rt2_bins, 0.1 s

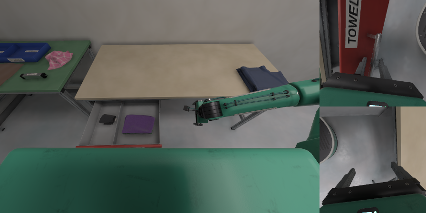R 440 -218 850, 41 1 -91, 91 1 41, 110. L 232 259 658, 77 0 -64, -64 -2 -77, 37. Base. Head 0 57. Camera 122 0 1430, 54 0 -84, 0 -100 0

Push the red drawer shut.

0 128 128 128 128 128 128 0 128 128 128 128 128 128 255 128 128 128 128 128
